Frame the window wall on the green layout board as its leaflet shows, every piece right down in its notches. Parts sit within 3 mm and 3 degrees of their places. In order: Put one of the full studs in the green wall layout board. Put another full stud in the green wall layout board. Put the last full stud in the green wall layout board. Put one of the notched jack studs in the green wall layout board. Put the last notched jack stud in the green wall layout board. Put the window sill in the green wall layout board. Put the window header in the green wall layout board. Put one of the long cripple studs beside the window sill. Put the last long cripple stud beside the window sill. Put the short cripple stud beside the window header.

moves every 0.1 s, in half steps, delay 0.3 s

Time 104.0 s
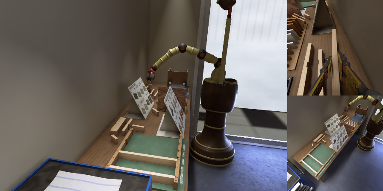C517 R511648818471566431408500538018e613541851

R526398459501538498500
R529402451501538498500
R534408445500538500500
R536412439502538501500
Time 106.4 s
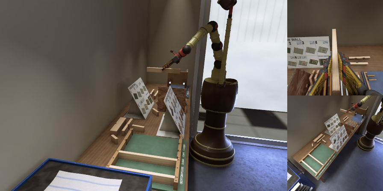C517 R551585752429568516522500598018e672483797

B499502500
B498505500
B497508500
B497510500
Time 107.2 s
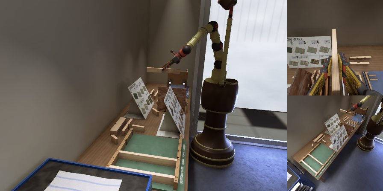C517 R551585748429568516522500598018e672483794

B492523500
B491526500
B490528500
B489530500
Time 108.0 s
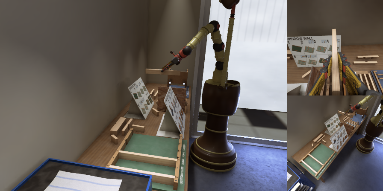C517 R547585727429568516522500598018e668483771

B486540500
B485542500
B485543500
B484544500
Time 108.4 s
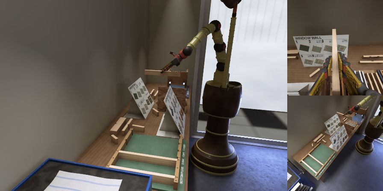C517 R545585713429568516522500598018e667483760

B484545500
B484546500
B483547500
B483548500
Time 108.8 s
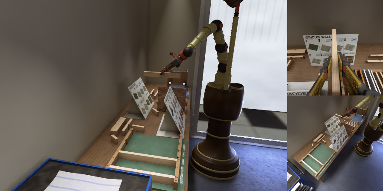C517 R543585695429568516522500598018e664483742

B483549500
B483549500
B482549500
R504496502 B482550500
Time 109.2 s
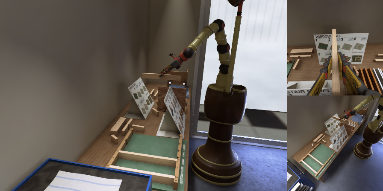C517 R539585672429568516522500598018e660483717

B482550500
B483550500
B483549500
B483549500
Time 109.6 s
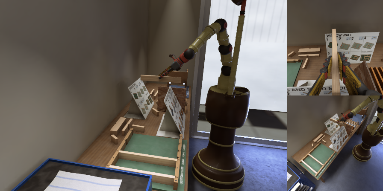C517 R537585653429568516522500598018e658483701

B483548500
B483547500
B483546500
B484546500
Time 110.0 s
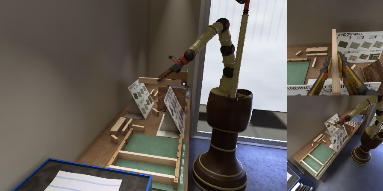C517 R533585630429568516522500598018e654483675

B484545500
B485543500
B485542500
B486540501
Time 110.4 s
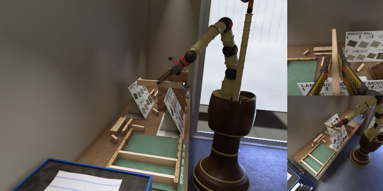C517 R530585610429568516522500598018e651483655

B486539500
B487537500
B488535500
B489533500
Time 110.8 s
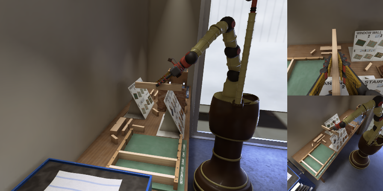C517 R528585595429568516522500598018e650483642

B489531500
B490529500
B491526500
B491524500
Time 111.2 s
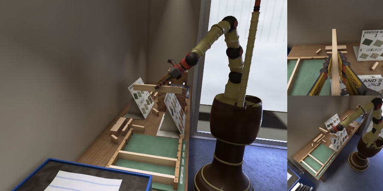C517 R526585580429568516522500598018e647483627

B492522500
B493519500
B494516500
B495514500
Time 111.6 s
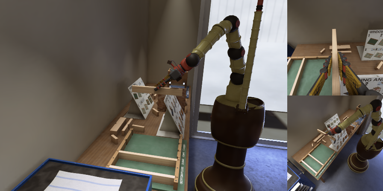C517 R525585569429568516522500598018e646483615

B496512500
B497509500
B498506500
hold
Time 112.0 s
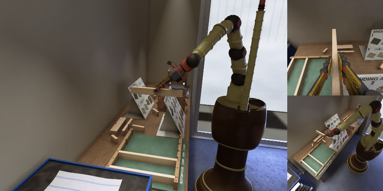C517 R524585562429568516522500598018e645483608

hold
hold
hold
hold
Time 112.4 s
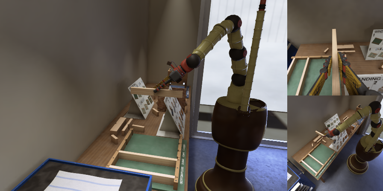C517 R523585560429568516522500598018e644483605

hold
R505526498
R506556496
R504586495
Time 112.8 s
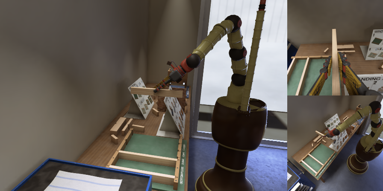C517 R523585560429568516522500598018e644483605

R503592493
R507598494
R509596495
R508596497
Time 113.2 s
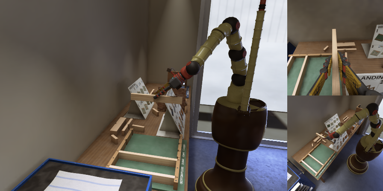C517 R523598559429568516522500598018e640486602

R505596498
R503598497
R505596498
R505592498
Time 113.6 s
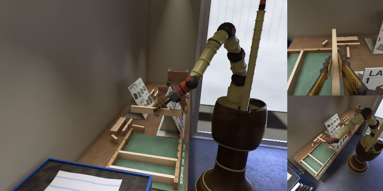C517 R524621558428568517522500597018e630498593

R504580500
R504562502
R504540502
R504516502
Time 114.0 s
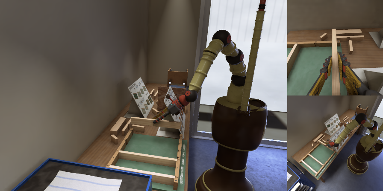C517 R524641557428568517522500597018e622509586

hold
hold
R504496502
R505500504498502499500
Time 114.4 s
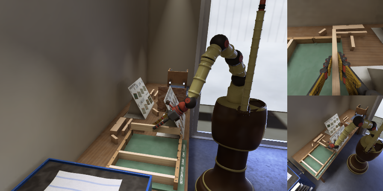C517 R524647558428568516522500598018e620513585

R507504505496502498500
R507506505
R505506504
R504508502
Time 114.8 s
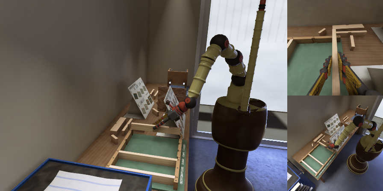C517 R524647558429568516523500597018e620513585

R502506501
R502506501
R501502498498500499500
R500502494
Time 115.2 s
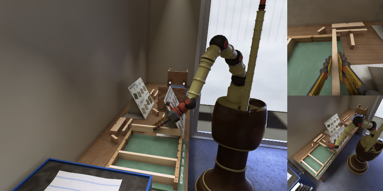C517 R524649558429569516523501597018e619514585

R498500495
R496500498
R497500501
R499502502501498503500
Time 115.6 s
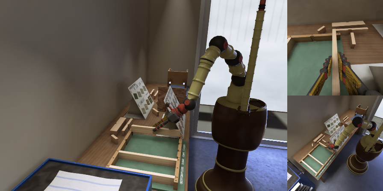C517 R524651558430569516524502597018e619515584

R499506502500498504500
R501508503
R505506504500498500500
R506508507500498500500
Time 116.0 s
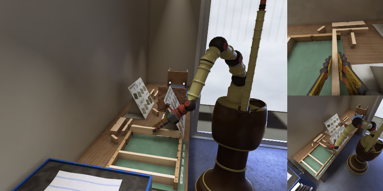C517 R524652558429568516524501597018e618516583

hold
hold
R504494502500500500500
hold
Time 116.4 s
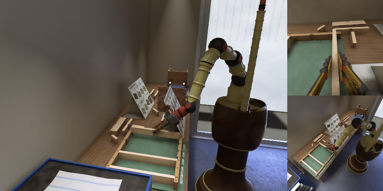C517 R524654558428567516523502597018e617518583

hold
R504508502
R504522502501500498500
R504530502
R502528501
